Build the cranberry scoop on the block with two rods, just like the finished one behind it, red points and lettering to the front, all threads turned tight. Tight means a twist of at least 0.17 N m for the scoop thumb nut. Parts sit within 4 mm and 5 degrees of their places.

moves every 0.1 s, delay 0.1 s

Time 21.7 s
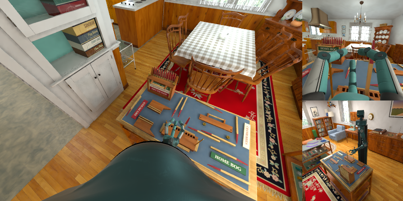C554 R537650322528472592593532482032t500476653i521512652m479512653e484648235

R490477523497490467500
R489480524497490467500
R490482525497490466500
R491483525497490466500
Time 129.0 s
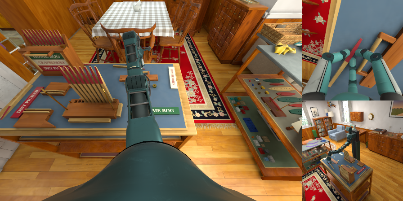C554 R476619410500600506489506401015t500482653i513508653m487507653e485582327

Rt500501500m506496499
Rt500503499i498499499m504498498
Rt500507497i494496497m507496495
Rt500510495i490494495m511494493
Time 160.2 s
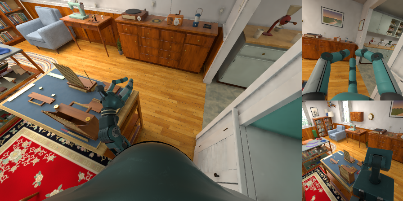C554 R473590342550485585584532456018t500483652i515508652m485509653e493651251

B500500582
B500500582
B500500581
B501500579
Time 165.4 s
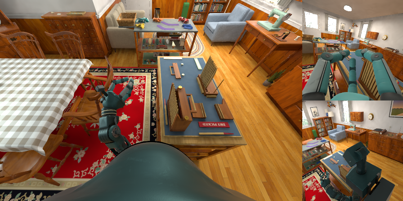C554 R475592343551486585584531455018t500483652i515508652m485509653e494651251

R516533509485502500500
R521542510481502500500
R524547509478502500500
R527550509476502500500
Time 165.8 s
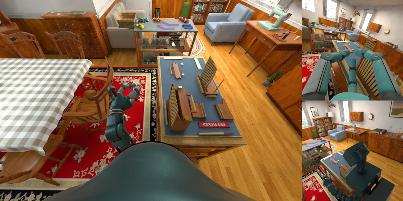C554 R483609347553509584582518446018t500483652i515508652m485509653e497651249

R528550506475501501500
R529550503475500501500
R531549499474499501500
R533547495473499502500
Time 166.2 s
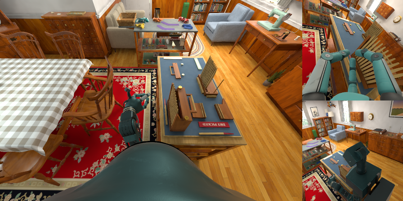C554 R497631348554539575582497443018t500483652i515508652m485509653e499651248

R534544489473498504500
R536541483473496505500
R537537476474495505500
R537534472475494505500
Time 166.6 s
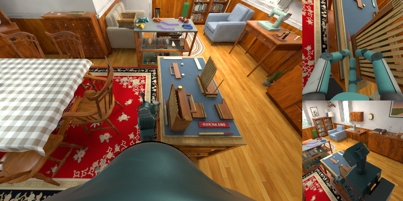C554 R512649340547568556586480452018t500483652i515508652m485509653e500651250

R535532470476493506500
R532530471479494506500
R522529479486496504500
R511527488492498502500
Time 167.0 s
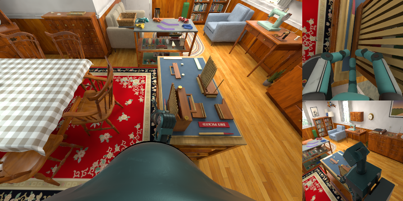C554 R525663328536585538591476467018t500483652i515508652m485509653e502651251

R504521495
R501514498
R500508499
hold
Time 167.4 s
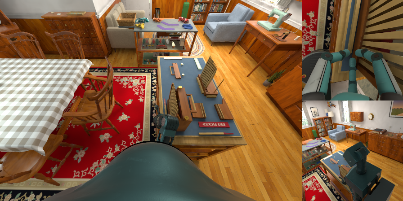C554 R526669326536587535591475468018t500483652i515508652m485509653e502651248

hold
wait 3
R499502501
hold
hold
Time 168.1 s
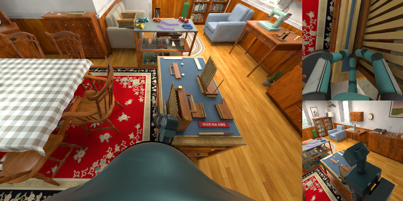C554 R526669327536586535591475468018t500483652i515508652m485509653e502651248

hold
R501509500
R501516501499499500500
R501517500
R500514500
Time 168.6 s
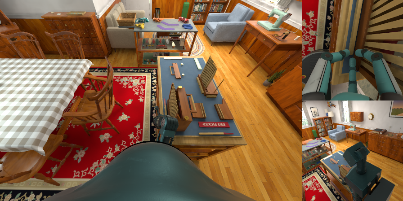C554 R526673327536587535592475469018t500483652i515508652m485509653e501651247

R500510502
R500505506
R500502511
R500502514
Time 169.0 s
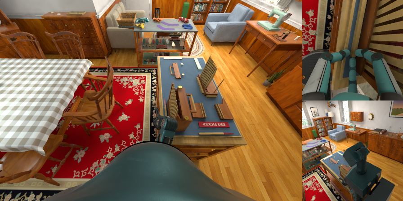C554 R526676329536587535592475469018t500483652i515508652m485509653e501651248

R500502517
R500501519
R500501520
R500501520
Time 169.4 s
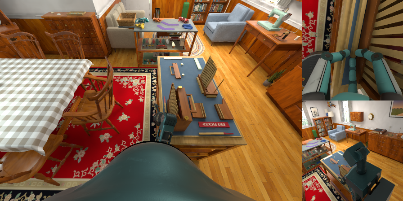C554 R526677336536587535592475469018t500483652i515508652m485509653e503651255

R500501520
R500501519
R500501519
R501501517
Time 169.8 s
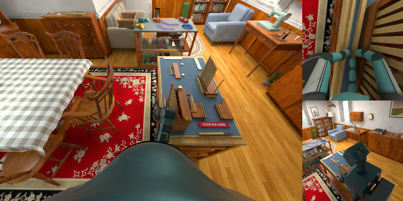C554 R526676345536587535592475469018t500483652i515508652m485509653e505650262

R500501510
hold
hold
R500501500
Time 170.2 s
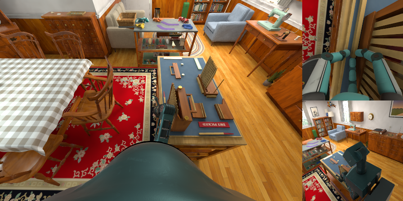C554 R526676348536587535592475469018t500483652i515508652m485509653e506649264

R500499500
R500492500
R499484501500499500500t500497500i503502500m497502499
R495479506501494497500t500493500i506504500m494504499
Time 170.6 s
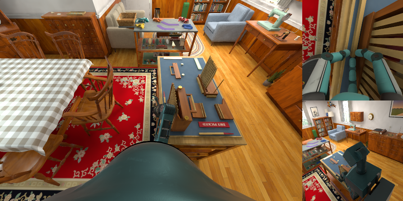C554 R526674348535587535592475469018t500483652i515509652m485509653e506649266

R489479512502487494500m494503500
R484487520502480490500
R482497525502475487500
R484501526503473486500
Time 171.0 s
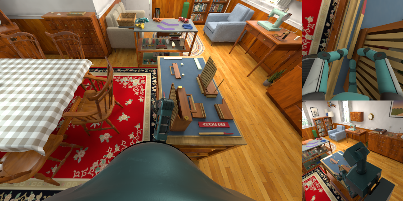C554 R521666355536582545593465490031t500476652i520512652m480512652e505647272

R488502526503472486500
R490501526503472486500
R491501525503472486500
R492500525503472486500
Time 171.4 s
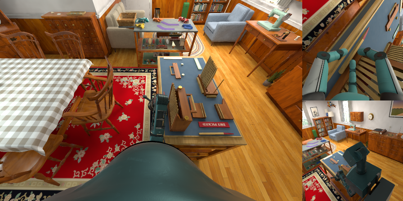C554 R515666367530572563580446524031t500476652i521512652m479512652e504645277

R493500525503472487500
R494500525503471487500
R495500525503472486500
R495500524504472486500
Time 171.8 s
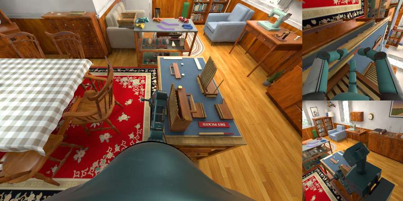C554 R512666378514564575551430550031t500476652i521512652m479512652e505642284

R494499524503472486500
R495498523503472485500
R495498523503472485500
R495498522503472485500
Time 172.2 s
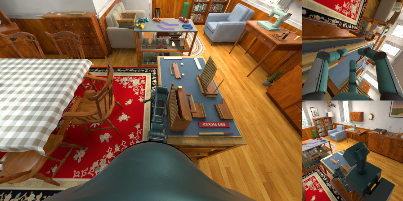C554 R509665388494560580511421560031t500476652i521512652m479512652e506637292

R495498521503472486500
R495498520503472485500
R495497520502473485500
R494496519502473485500
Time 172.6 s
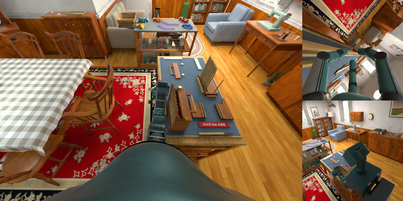C554 R507663397474560576469420552031t500476652i521512652m479512652e508630300

R495496518503473485500
R495496517503473484500
R495496516502473484500
R495496515501473483500
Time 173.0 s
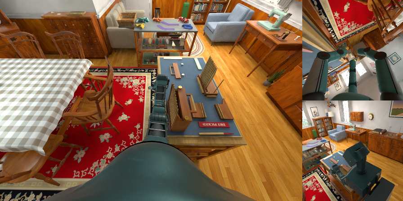C554 R504661405460565564435430529031t500476652i521512652m479512652e508621309

R495495513502473483500
R495495511502474483500
R497496510501474483500
R500497507500474483500
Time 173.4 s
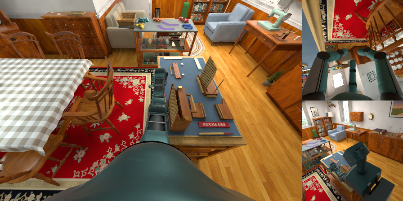C554 R502659410454575548414449497031t500476652i521512652m479512652e507611317

R504498503500474482500
R510500498499475482500
R516501493498475482500
R522503488497475482500
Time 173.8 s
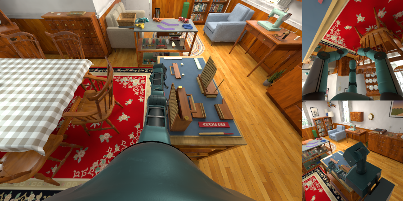C554 R505659410460587530412473462031t500476652i521512652m479512652e507606320

R525505485496475482500
R528506482494475482500
R530507481494475481500
R530507481494476481500
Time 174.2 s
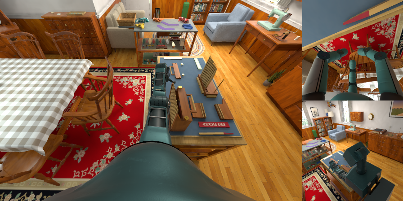C554 R517660402478597511427491432031t500476652i521512652m479512652e509609318

R529510481494479483500
R522516485495484487500
R513523491497490492500
R505521496
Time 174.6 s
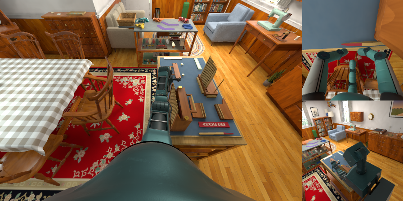C554 R528666395498600501448500415031t500476652i521512652m479512652e510614314

R501515499500499499500
R500507500
R500503500
hold
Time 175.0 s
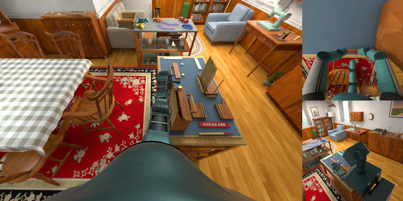C554 R529671394500600500450500414031t500476652i521512652m479512652e510615314

hold
R500508501
R500516501
R500519501
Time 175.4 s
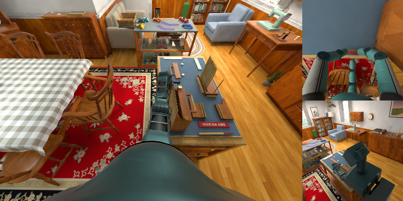C554 R529674394500600500449500414031t500476652i521512652m479512652e510615314

R500516501
R500510500
R500504500
Rt500502500i498499500m502499500
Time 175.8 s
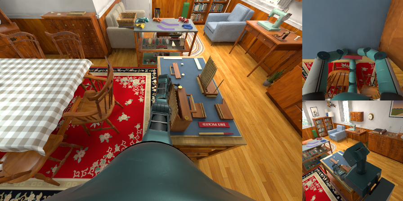C554 R529678395500600500449500414031t500476652i521512652m479512652e511615314

Rt500504500i496498500m504498500
Rt500504500
Rt500504500i496498500m505497500
Rt500504500i496498500m505497500
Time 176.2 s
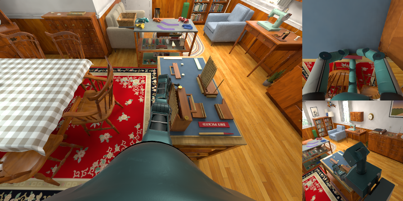C554 R529678395500600500449500414025t500480652i517510652m481511653e511615314

Rt500504500i496498500
Rt500504500i496498500m506497499
Rt500504500i496498500m507496499
Rt500504500i496498500
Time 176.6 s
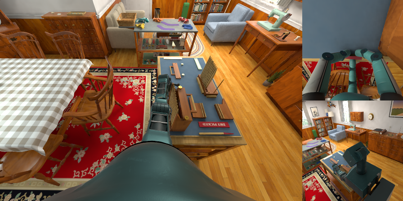C554 R529677395500600501450500414016t500485652i513508653m483510653e511615314

Rt500504500i495497500m502499499
Rt500504501i495497500
Rt500500501i495497499
Rt500499500i494497499
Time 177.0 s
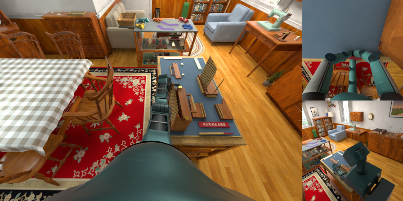C554 R529677395500600501449500414012t500489653i510506653m482510653e511614314

Ri494497499
Rt500506498i495497497m507496497
Rt500509496i492495494m511494495
Rt500510495i489494492m514492493
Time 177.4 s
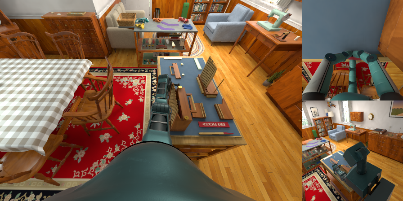C554 R529678395500600500449500414008t500492652i507504652m483510653e511615314

Rt500508496
hold
Ri491495495
hold
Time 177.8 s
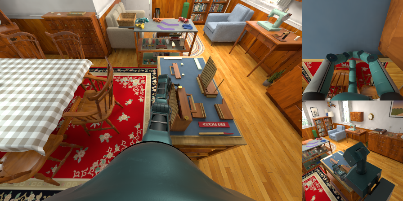C554 R529678395500600500450500414006t500493651i506504652m483510653e511615314

hold
R500494501499500500500
R496484501499501502500
R484477503499504507500
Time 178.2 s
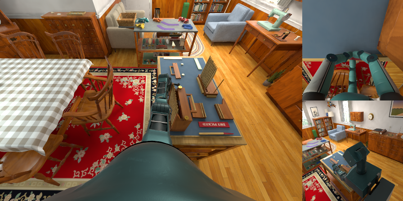C554 R528674394498600500449499414006t500493651i507504652m483510653e510614314

R471476502497507513500
R458476501496511519500
R449479500494514524500
R446480499493515526500
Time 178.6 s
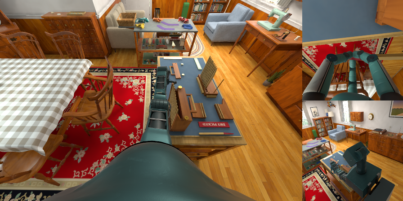C554 R511664395472596496439479423006t500493651i507504652m483510653e509609318

R448480497492516526500
R453482492491517526500
R459482489490517526500
R464484487488517525500
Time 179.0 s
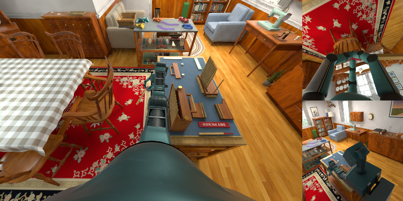C554 R489655392437578497437447444006t500493651i507504652m483510653e507609318

R468485485487517525500
R471485484486517524500
R473485483485517524500
R475484481485516524500
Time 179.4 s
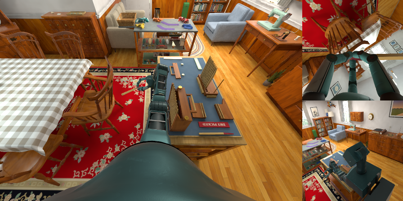C554 R475647385414551504450417473006t500493651i507504652m483510653e508615314

R476484480484516523500
R476483481483515523500
R477483481481514523500
R478482480480513523500
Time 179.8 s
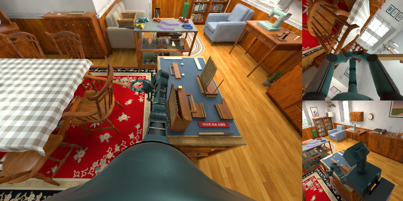C554 R464638377404522516479402505006t500493651i506504652m483510653e508626305

R479481480480512522500
R480480480479511522500t500508496i492495495
R480478480478510522500
R481477479477509521500
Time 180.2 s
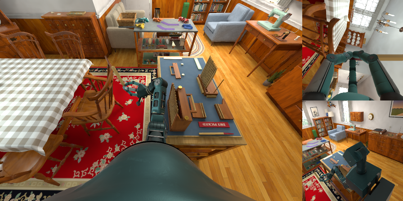C554 R455628369405498530514408536006t500493651i507504652m483510653e506635295

R483477480476507521500
R485477480476506521500i490494494
R486475481475505520500
R487474481474503520500
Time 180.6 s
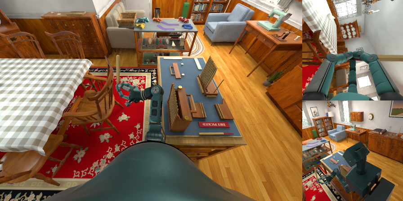C554 R449616360412484544543435563006t500493651i506504652m483510653e503641285

R488474481474501519500
R490474481474500519500
R492473481474499519500t500507497
R494473482473497518500
